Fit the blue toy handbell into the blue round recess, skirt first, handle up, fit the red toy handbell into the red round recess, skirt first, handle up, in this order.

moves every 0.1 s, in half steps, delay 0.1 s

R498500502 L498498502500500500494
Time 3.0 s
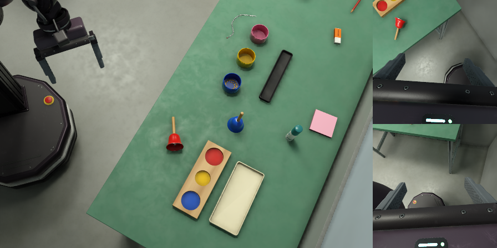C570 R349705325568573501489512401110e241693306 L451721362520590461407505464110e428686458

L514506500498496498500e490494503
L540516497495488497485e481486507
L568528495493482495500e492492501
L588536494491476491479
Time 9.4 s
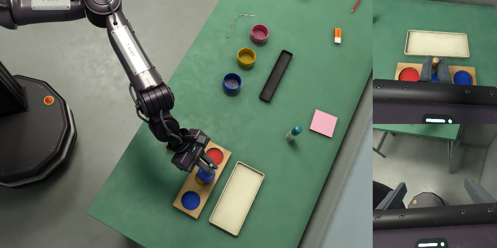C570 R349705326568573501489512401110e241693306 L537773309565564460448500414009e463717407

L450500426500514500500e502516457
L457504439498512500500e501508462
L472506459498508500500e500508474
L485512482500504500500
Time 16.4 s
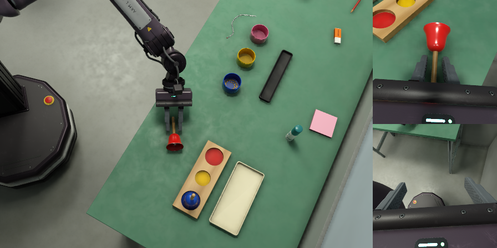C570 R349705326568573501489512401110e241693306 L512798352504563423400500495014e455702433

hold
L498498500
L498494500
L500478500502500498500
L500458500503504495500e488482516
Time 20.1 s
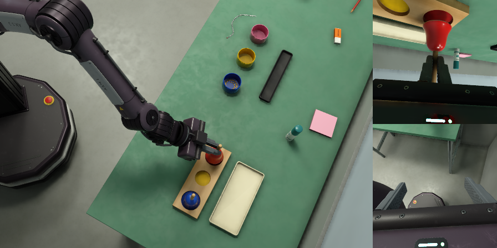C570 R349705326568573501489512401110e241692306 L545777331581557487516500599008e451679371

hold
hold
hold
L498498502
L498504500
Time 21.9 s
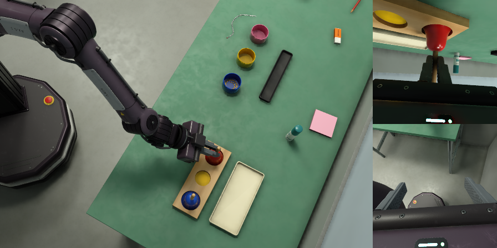C570 R349705326568573501489512401110e241692306 L545783331582556487516500599008e452684369

hold
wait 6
L498496502500500500528
hold
hold
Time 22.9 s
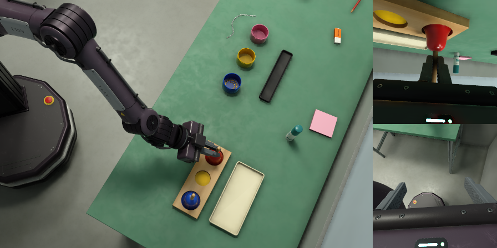C570 R349705326568573501489512401110e241692306 L545783331582556488515499599008e452684369

hold
hold
hold
L494496501500500500505
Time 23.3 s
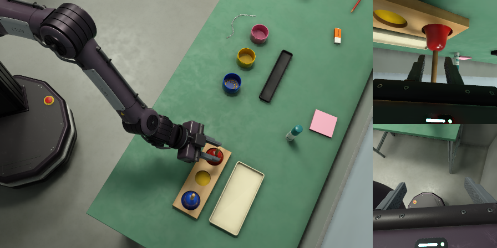C570 R349705326568573501489512401110e241692306 L545783331582556488515499599041e452683369

L478482505
L461462507500500500511
L443438512
L433424513500500500508
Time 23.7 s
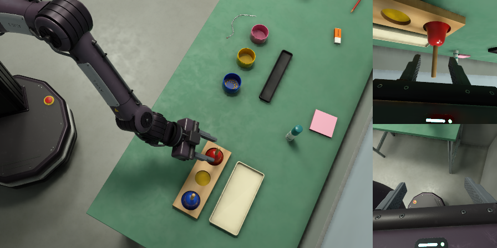C570 R349705325568573501489512401110e241693306 L538776332581557487516500599052e449674373

L443426512e478442545
L457440508e488462548
L476466505e493482525
hold
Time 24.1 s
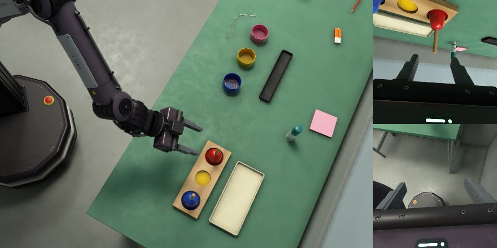C570 R349705326568573501489512401110e241692306 L528763333582556487516500599061e445664382

hold
L498498502
hold
L496496503
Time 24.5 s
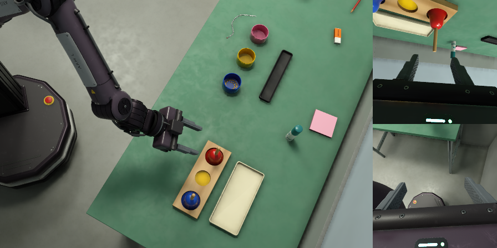C570 R349705325568573501489512401110e241692306 L528763333581557487516499599061e445664382

hold
hold
hold
hold
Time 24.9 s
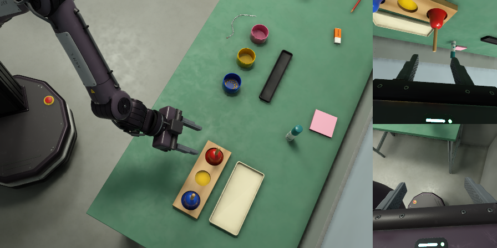C570 R349705326568573501489512401110e241692306 L528763333581557487516499599061e445664382

hold
hold
hold
hold
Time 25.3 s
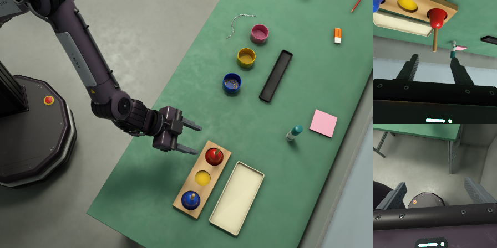C570 R349705326568573501489512401110e241692306 L528763333582557487516499599061e444664382

done
